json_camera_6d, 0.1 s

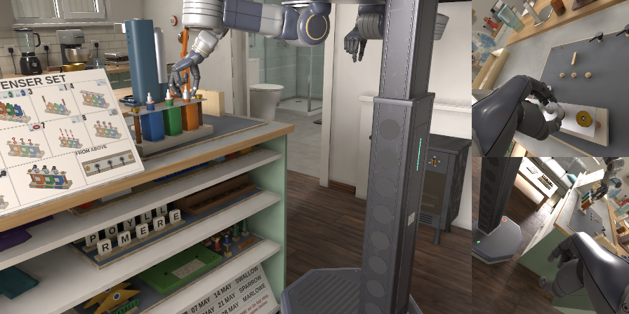R 511 -415 1674, 3 95 31, -67 25 -70, 18, tips 15 24 124, 15 70 126, 7 43 74, -10 40 66, -21 39 59. L -161 -210 1302, 4 95 30, 100 -2 -5, 25, tips 16 -27 124, 24 -67 125, 6 -66 125, -10 -40 61, -21 -40 55. Base. Camera 1247, -3 -95 -32
{"right": {"position": [0.511, -0.415, 1.674], "rotation": [0.740, 0.189, -0.646, -0.672, 0.253, -0.696], "gripper": 0.018, "thumb": [0.015, 0.024, 0.124], "index": [0.015, 0.070, 0.126], "middle": [0.007, 0.043, 0.074], "ring": [-0.010, 0.040, 0.066], "little": [-0.021, 0.039, 0.059]}, "left": {"position": [-0.161, -0.210, 1.302], "rotation": [0.044, -0.303, 0.952, 0.998, -0.021, -0.053], "gripper": 0.025, "thumb": [0.016, -0.027, 0.124], "index": [0.024, -0.067, 0.125], "middle": [0.006, -0.066, 0.125], "ring": [-0.010, -0.040, 0.061], "little": [-0.021, -0.040, 0.055]}, "base": [0.000, 0.000, 0.000]}

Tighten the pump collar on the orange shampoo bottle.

{"right": {"position": [0.511, -0.415, 1.674], "rotation": [0.740, 0.188, -0.646, -0.672, 0.253, -0.696], "gripper": 0.018, "thumb": [0.015, 0.024, 0.124], "index": [0.015, 0.071, 0.126], "middle": [0.007, 0.043, 0.075], "ring": [-0.010, 0.040, 0.066], "little": [-0.021, 0.039, 0.059]}, "left": {"position": [-0.161, -0.209, 1.302], "rotation": [0.461, -0.288, 0.839, 0.887, 0.115, -0.448], "gripper": 0.010, "thumb": [0.016, -0.047, 0.118], "index": [0.022, -0.056, 0.122], "middle": [0.006, -0.055, 0.121], "ring": [-0.010, -0.041, 0.058], "little": [-0.021, -0.040, 0.053]}, "base": [0.000, 0.000, 0.000]}
